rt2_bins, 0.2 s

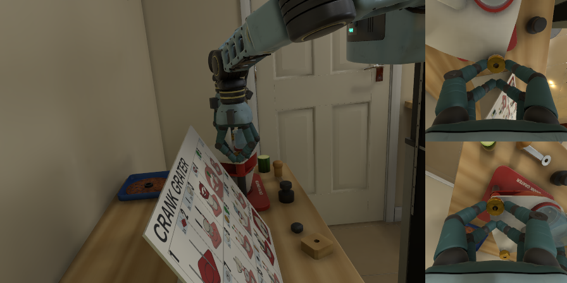R 451 -145 156, 0 0 -100, -48 88 0, 24, tips 19 -21 131, 19 19 130, -19 6 126, -19 -6 127. L 442 53 156, 0 0 -100, -97 25 0, 23, tips 19 20 131, 19 -20 131, -19 -6 127, -19 6 127. Base. Camera 481 814 414, 2 -96 -27, -99 0 -10

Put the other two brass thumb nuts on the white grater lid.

0 128 122 128 128 128 44 235 128 128 128 128 128 128 128 128 128 128 128 128 132 124 128 128 127 47 236 128 128 128 128 128 128 128 128 128 128 128 128 128 128 128
